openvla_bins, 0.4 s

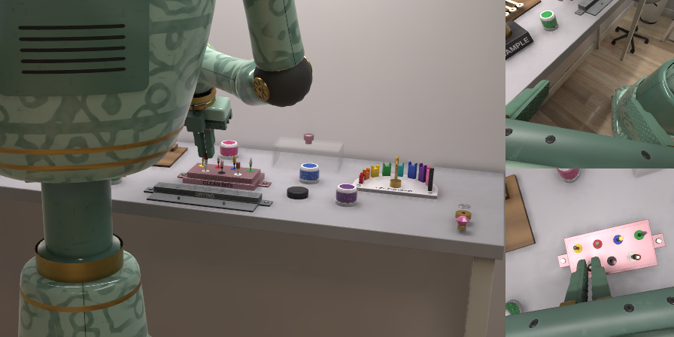R -93 -36 1689, 8 78 63, 96 11 -25, 7. L -475 22 1504, 72 53 45, 18 49 -85, 110. Base. Camera 554, 2 -95 -31

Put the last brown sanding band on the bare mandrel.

128 135 130 128 128 128 0 128 128 128 128 128 128 255 128 128 128
